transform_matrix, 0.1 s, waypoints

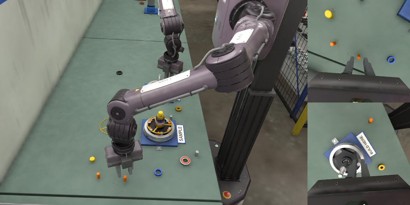R 312 -12 83, 0 0 -100, -88 47 0, 12. L 461 494 49, 0 0 -100, -93 -37 0, 27. Base. Camera 377 1003 762, 0 -78 -62, -100 -4 5
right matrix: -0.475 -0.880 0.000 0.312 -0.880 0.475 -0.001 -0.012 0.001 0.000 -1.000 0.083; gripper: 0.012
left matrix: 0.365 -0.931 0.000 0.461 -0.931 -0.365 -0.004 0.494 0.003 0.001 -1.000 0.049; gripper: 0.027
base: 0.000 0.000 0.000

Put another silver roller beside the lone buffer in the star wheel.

right matrix: -0.467 -0.884 -0.001 0.312 -0.884 0.467 -0.001 -0.013 0.001 0.000 -1.000 0.077; gripper: 0.008
left matrix: 0.365 -0.931 0.000 0.461 -0.931 -0.365 -0.004 0.495 0.003 0.001 -1.000 0.048
